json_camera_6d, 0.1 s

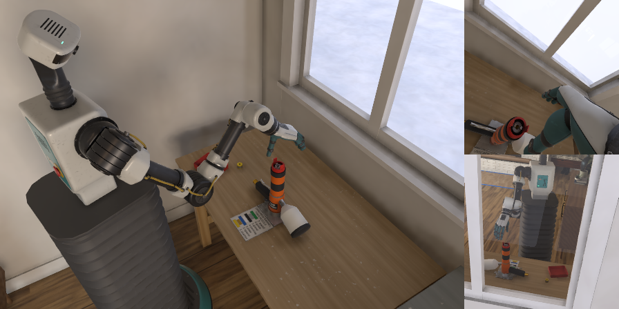R 186 -21 1292, 8 73 68, 93 -30 22, 96, tips 15 -12 123, 21 106 124, 4 106 125, -13 107 122, -28 104 102. Base. Camera 1213, -5 -75 -66
{"arm": {"position": [0.186, -0.021, 1.292], "rotation": [-0.363, -0.613, 0.702, 0.928, -0.302, 0.216], "gripper": 0.096, "thumb": [0.015, -0.012, 0.123], "index": [0.021, 0.106, 0.124], "middle": [0.004, 0.106, 0.125], "ring": [-0.013, 0.107, 0.122], "little": [-0.028, 0.104, 0.102]}, "base": [0.000, 0.000, 0.000]}

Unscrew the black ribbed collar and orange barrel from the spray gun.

{"arm": {"position": [0.178, -0.022, 1.302], "rotation": [-0.379, -0.603, 0.702, 0.924, -0.289, 0.250], "gripper": 0.096, "thumb": [0.015, -0.012, 0.123], "index": [0.021, 0.106, 0.124], "middle": [0.004, 0.106, 0.125], "ring": [-0.013, 0.107, 0.122], "little": [-0.028, 0.104, 0.102]}, "base": [0.000, 0.000, 0.000]}
